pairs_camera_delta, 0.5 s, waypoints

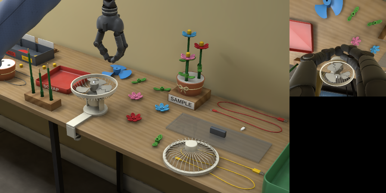R -137 -163 1797, -2 88 48, 93 19 -32, 14, tips 0 -19 175, 15 18 177, -15 18 177. Base. Camera 903, 1 -87 -49

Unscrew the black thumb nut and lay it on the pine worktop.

position x=+13 y=+56 z=+75 rotation rx=+0.4 ry=+13.5 rz=+7.3 grip=-14 thumb thumb_x=+0 thumb_y=+32 thumb_z=-17 index index_x=+0 index_y=-25 index_z=-11 middle middle_x=+0 middle_y=-29 middle_z=-14 | base forward=+0 left=+0 turn_left=+0.0
